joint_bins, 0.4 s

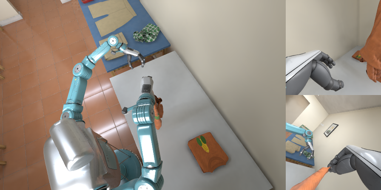R joints 127 14 -69 70 -83 59 -166, 513 74 1432, 29 40 -87, 51 70 50, 0, tips 13 43 125, 21 47 125, 5 51 126. L joints 112 58 -86 57 129 -78 -14, 567 369 1212, -11 -50 -86, -91 40 -11, 56, tips 15 -12 124, 21 -82 126, 4 -82 125. Torso joints 322. Base. Camera 374 -310 2118, 12 46 -88, 87 -47 -12

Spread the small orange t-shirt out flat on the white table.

127 130 132 139 131 127 129 1 128 128 128 128 128 128 128 128 128 122 114 134 123 133 116 105 151 128 129 128 128 128 128 128 127 128 128 128 128 128
